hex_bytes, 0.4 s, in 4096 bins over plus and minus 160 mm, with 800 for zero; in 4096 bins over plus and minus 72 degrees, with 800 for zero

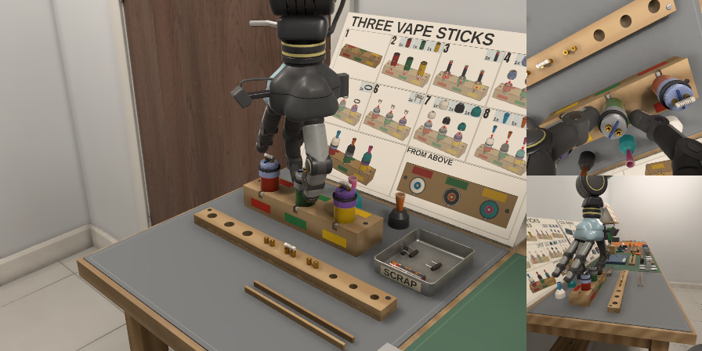R 48 370 796, 0 100 0, -27 0 96, 34, tips 0 -29 176, 30 122 159, 0 28 178, -30 123 159. Camera 448, -1 42 91, 100 3 0

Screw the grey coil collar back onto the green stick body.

8038067F48027FA7E9E5280080F8028008008008007F0801800800800
